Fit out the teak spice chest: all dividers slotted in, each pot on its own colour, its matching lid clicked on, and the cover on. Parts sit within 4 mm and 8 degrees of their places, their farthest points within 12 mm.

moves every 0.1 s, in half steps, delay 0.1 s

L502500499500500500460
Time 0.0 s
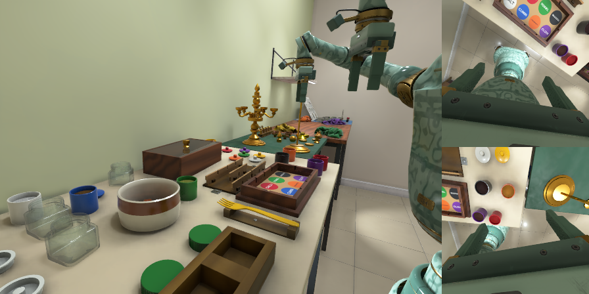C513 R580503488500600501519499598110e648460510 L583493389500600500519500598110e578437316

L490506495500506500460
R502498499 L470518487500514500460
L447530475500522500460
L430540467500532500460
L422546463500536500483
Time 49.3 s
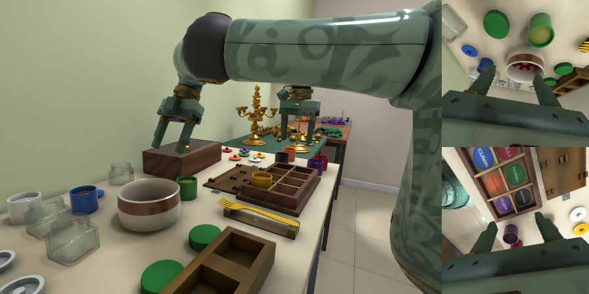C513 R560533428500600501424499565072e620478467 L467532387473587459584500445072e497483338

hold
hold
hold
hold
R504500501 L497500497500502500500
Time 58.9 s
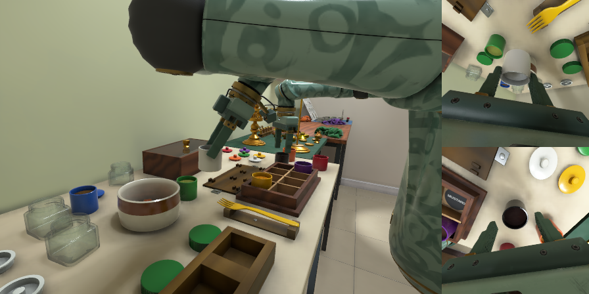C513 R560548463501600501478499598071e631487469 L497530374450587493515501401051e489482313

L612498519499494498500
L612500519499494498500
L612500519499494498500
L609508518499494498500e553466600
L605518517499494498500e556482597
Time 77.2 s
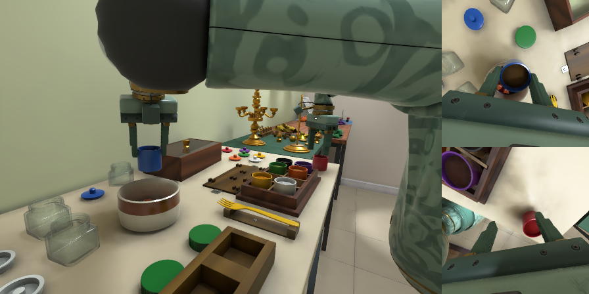C513 R587545447499600501478499598072e655482471 L463533376491598520592500539052e489487297

R527518537 L608504525499506498500e499490509
R511512515 L608504525499506498500e498486513
R504504505 L608502525501506497500
L609502524499508498500
L608502525499508498500
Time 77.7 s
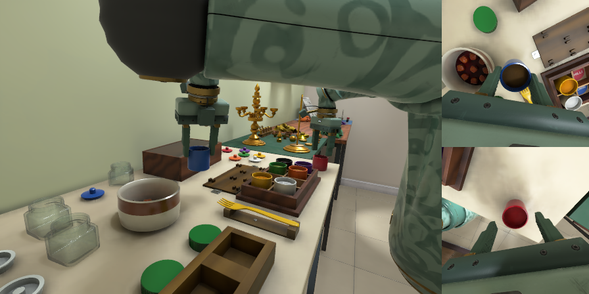C513 R594548456500600501478499598072e665485471 L490533382493598520594500534052e489484299

L606502526500506500500
L605502524502506499500
L607502523501506497500
L607502523499506498500
L605502524499508498500
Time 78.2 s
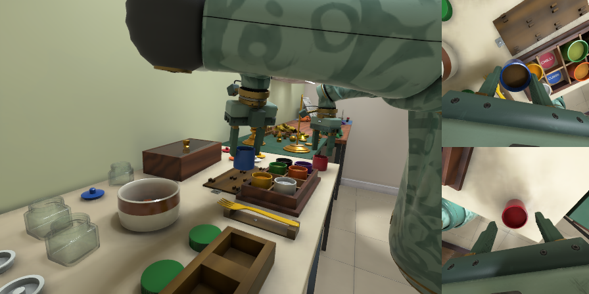C513 R594548456500600501478499598072e665485471 L518534389494598520596500529052e489481313

L605502524500508500500
L601504523500506500500
L591508520502506499500
L564514514501504497500
L536518507
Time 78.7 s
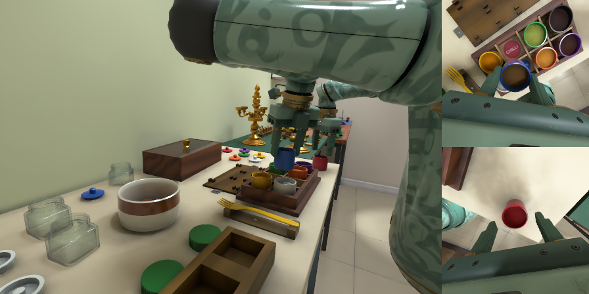C513 R594548456500600501478499598072e665485471 L545536395495598520597501523052e494476335

L513512502
hold
hold
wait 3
L499500498
hold
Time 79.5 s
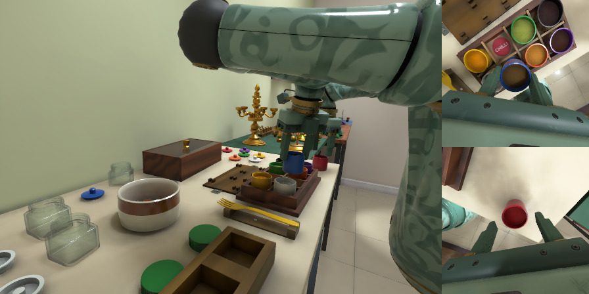C513 R594548456500600501478499598072e665485471 L549538396496598520597499523052e496477339

hold
hold
R501516497 L501510497
R501532497 L501522497501502502500
R499536498 L502528499
R500528500 L502530499
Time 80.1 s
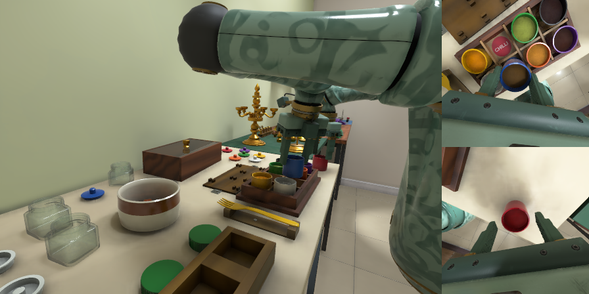C513 R594553456500600501478499598072e664486471 L549542395495598520598500522052e495479340

R501518497 L501532497
R501508497500500500460 L499532498
R502502499500500500460 L500532500
R500500500500500500460 L502530499
R500500500500500500490 L502520499
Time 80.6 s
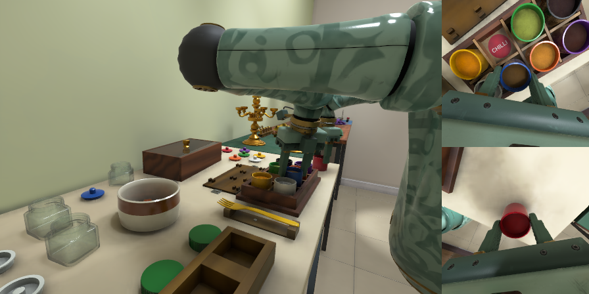C513 R595556456500600501478499598052e664489471 L549551395495598520598500522052e495485341

R500500500500500500490 L499510498500500500514
R500500500500500500490 L499504498
hold
L500500500
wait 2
R502496499 L500496500
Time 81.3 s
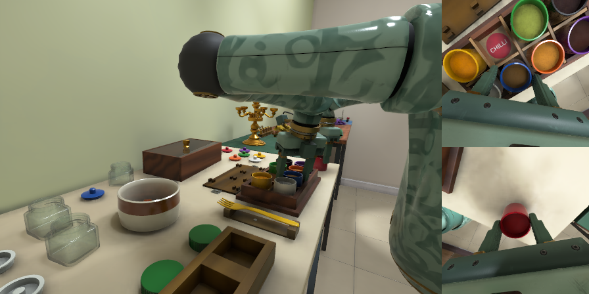C513 R594556456500600501478499598051e664489471 L549553395495598520598500522066e495488341

R501474497 L499480498500498500500
R496446495 L491462499e496480489
R484420484 L463458496502492499500
R470414472 L430468494503488501468
R449434454 L404478492503484501500
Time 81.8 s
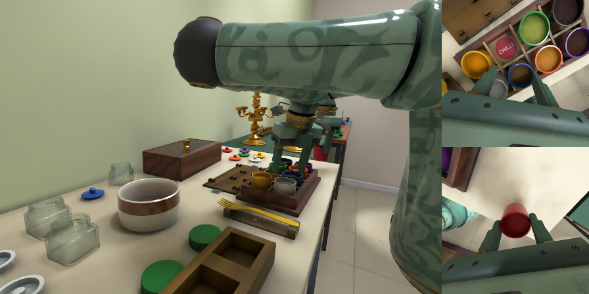C513 R592544454500600501478499598051e663484471 L544546395495598521597500526065e494484337

R433464438 L393484490503482501500
R421484427 L389488489504480501500
R418494424 L387490490504480501500
R417498422 L387492490503480503500
R417498422 L389494489503480503500
